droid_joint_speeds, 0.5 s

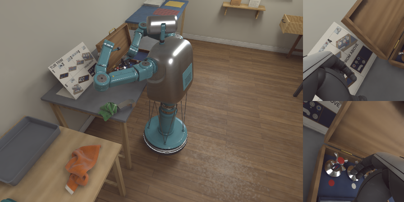R joints 112 -1 -100 111 69 -103 133, 421 34 918, 0 0 -100, 93 -37 0, 70, tips 15 4 124, 24 89 125, 6 90 125. L joints 104 67 -67 131 79 -86 52, 460 239 1042, 0 0 -100, -98 21 0, 22, tips 15 -21 124, 15 -72 125, 6 -43 74. Torso joints 226. Base. Camera -453 1107 1824, 36 -62 -69, -86 -51 1

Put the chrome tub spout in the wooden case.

[0.00, 0.00, 0.00, 0.00, 0.00, 0.00, 0.00, 0.27, 0.000, 0.000, 0.000, 0.000, 0.000, 0.000, 0.000, 0.000, 0.000, 0.00, -0.01, 0.00, -0.01, 0.01, -0.01, 0.00, 0.78, 0.000, 0.000, 0.000, 0.000, 0.000, 0.000, 0.000, 0.000, 0.000, 0.000, -0.091, 0.126, 0.020]
